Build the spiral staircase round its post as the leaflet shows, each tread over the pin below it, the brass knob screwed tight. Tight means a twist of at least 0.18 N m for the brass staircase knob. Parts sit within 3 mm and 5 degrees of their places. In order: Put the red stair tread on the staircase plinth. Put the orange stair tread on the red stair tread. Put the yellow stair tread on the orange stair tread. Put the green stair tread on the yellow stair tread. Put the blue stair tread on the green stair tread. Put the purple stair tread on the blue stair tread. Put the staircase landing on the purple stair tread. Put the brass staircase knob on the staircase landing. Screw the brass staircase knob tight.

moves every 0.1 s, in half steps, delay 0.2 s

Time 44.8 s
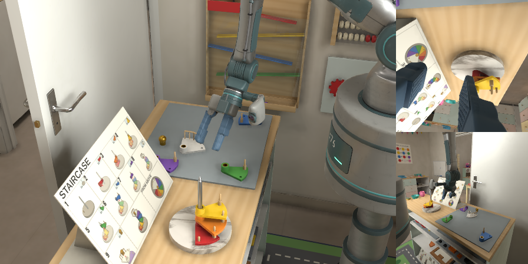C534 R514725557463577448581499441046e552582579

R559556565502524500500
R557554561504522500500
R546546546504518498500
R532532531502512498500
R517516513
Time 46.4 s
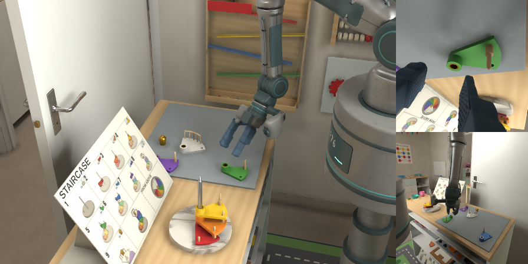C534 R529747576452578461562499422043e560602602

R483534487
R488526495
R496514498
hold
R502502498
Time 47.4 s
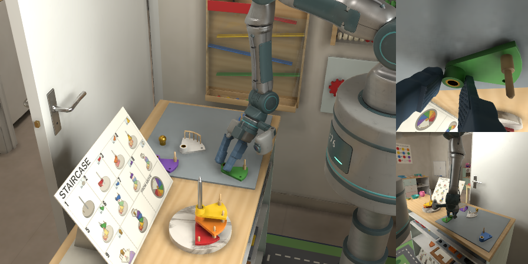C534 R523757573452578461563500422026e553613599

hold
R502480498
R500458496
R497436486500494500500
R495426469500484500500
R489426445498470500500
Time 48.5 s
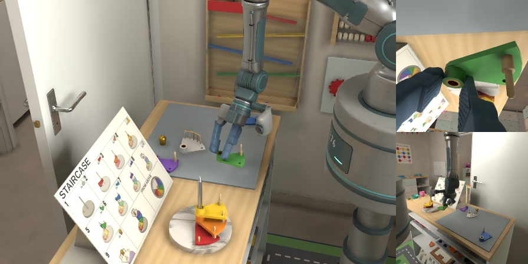C534 R518734556466579448583499444025e551590583

R478442406498446500500
R478442406498448500500
R480444406498448498500
R480444408498448498500
R479448418498452500500
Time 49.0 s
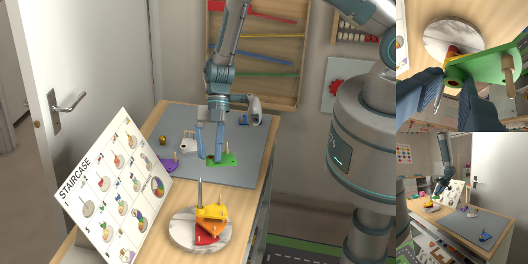C534 R511716528498578438600499496025e546577556

R482456428500460500500
R490476447500470500500
R495494467498482500500
R497502486498492500500
R500502496
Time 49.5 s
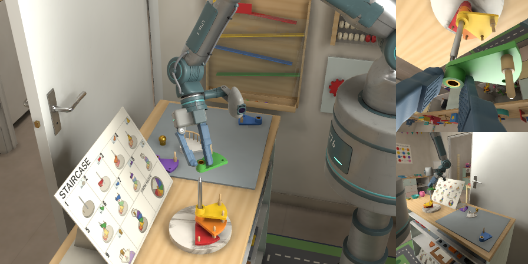C534 R506705510521579442595497532025e545576542

hold
hold
R502512500
R500524498
R500530498500500502500
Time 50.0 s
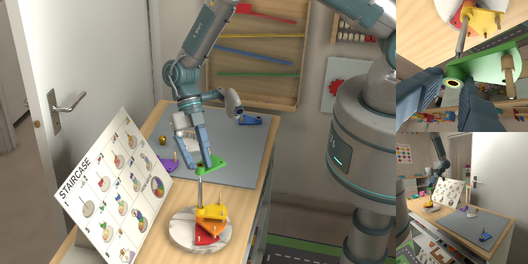C534 R506705508524578442594497535025e544577541

R502528498
R502528500
R502530500
R502538500
R502544500
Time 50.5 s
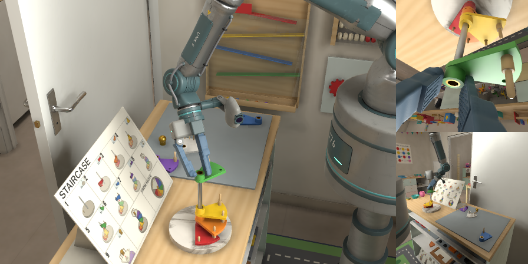C534 R505712507523578442594498535025e541582541

R502548500
R502550500
R502546500
R502536500
R502520500
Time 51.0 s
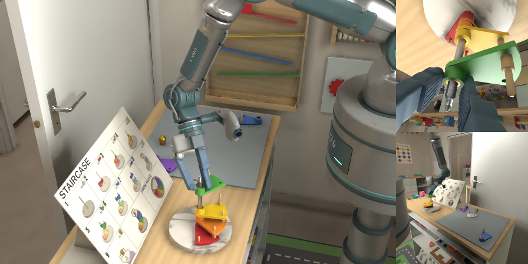C534 R505724507524578442594498535025e537591541

hold
hold
hold
hold
R502508502504500498500
R502518502508500495500
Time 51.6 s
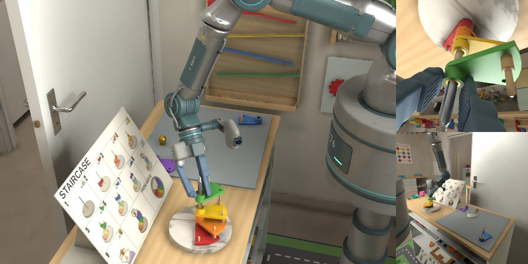C534 R505729507523578442594498535025e535595541

R502518502
R504512502
R504506502500504500500
R502504500502508500500
R502506500502512500500
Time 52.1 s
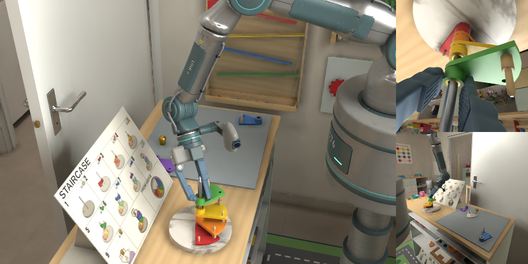C534 R505732507525580445594495535025e534597540

R502506500500514500500
R502506500500512500500
R502508500500510500500
R502510500500510500500
R502512500500508502500
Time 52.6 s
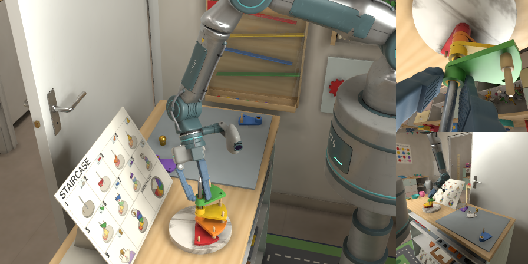C534 R505732507520580443596494526026e535596541

R502516500500502504500
R504520500500498504500
R504514500500492504500
R504512500500488504500
hold
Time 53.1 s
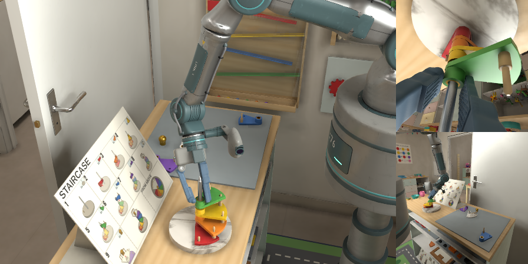C534 R505735507517580442597496523025e534598542

R502504500500498500500
hold
hold
R502502500500506500500
R502502498500510500500
R502502498500510500500
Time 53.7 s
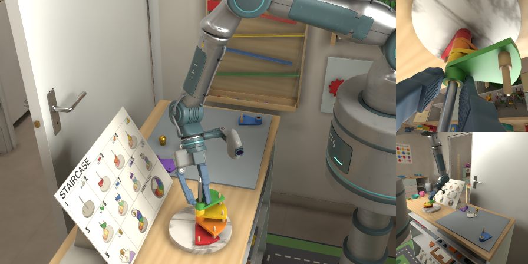C534 R505736507519580442596498528025e534599542

R502502498500508500500
hold
R502502498500502500521
hold
hold
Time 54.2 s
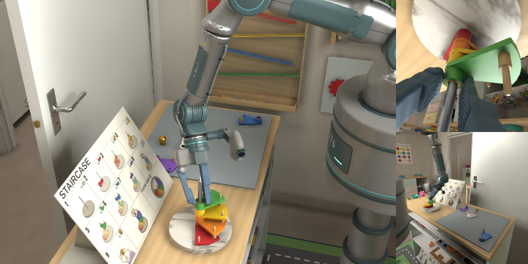C534 R505736507514579441598498521025e534598542

hold
hold
hold
R503486514
R502470530
R500452552500502500500
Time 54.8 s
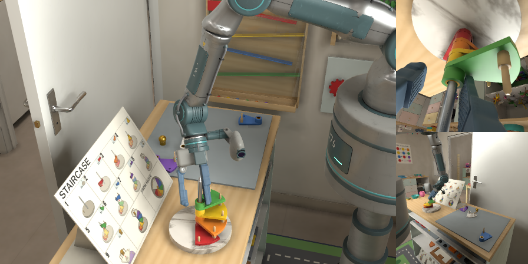C534 R505736507514579441598498521046e534598542

R502442568500504500500
R511438581498512500500
R527438587498518500500
R540446594500524500500
R550454598500530500500
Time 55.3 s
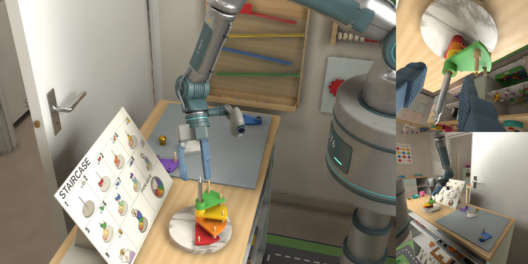C534 R505723522511579440599499516046e540587553

R556468603498532498500
R555480605500532498500
R555492605500534500500
R555502605500534500500
R555510605500532500500
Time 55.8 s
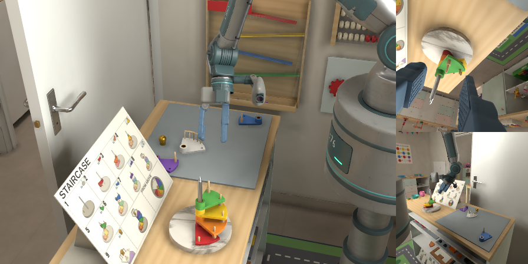C534 R518712550494579439599499488046e555574574

R554516603500530500500
R552524599500530500500
R550528596500530498500
R548530596500530498500
R548532594502530500500
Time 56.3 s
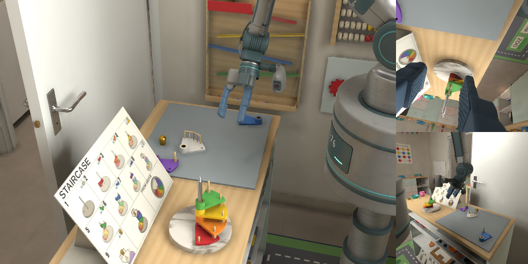C534 R533714579475578442591499459046e570575596

R549536590502528500500
R545538588502528500500
R543540588502528500500
R545540586500526500500
R545540584500526500500
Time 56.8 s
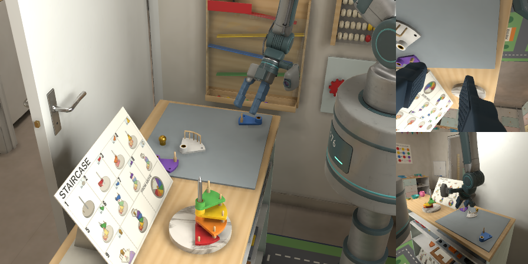C534 R547724608458578452575499434046e588585616

R543540582502526500500
R541540582502526500500
R541540584502526500500
R543542582502526500500
R542540578502524500500
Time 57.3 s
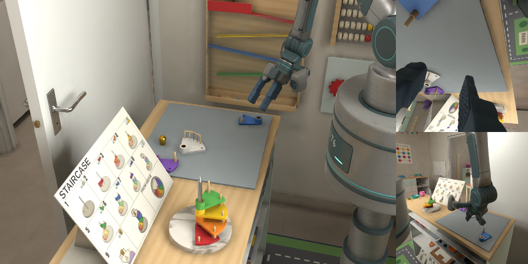C534 R557733629449577462558499419046e600594625

R533532563502520500500
R522522544502514500500
R512512521
hold
R500502500502502498500
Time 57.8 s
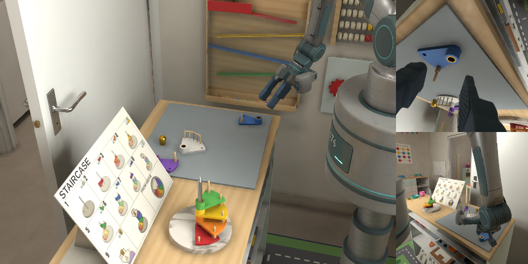C534 R567742648442577473542500409046e611605632

hold
R500500498500500500500
hold
hold
R502502498
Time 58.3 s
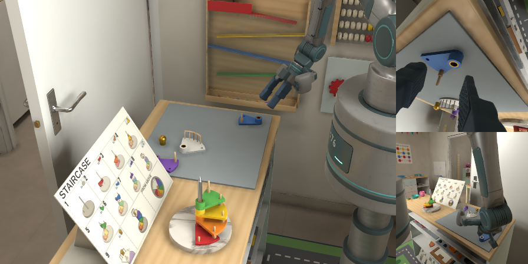C534 R567743649442577474540500409046e612605632

hold
R494510496500500500497
R481524490
R469540487500500500496
R461550485
R463550485502500500495
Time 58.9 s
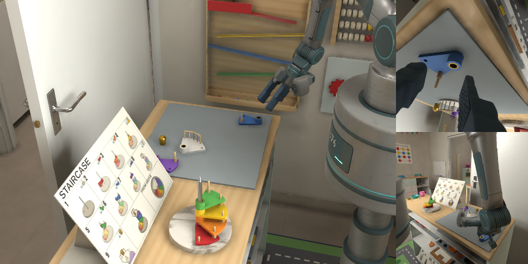C534 R565746648442577474541500409043e610607632

R473544490
R486530497
hold
hold
hold
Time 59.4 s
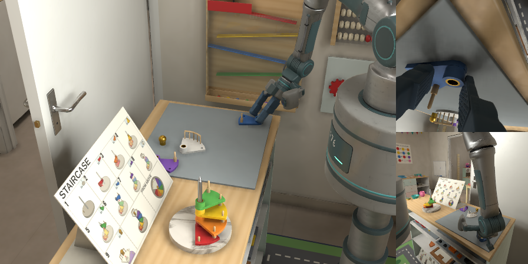C534 R557757646442577474541500409037e603618632

R500502498500502500463
hold
hold
R502500498
hold
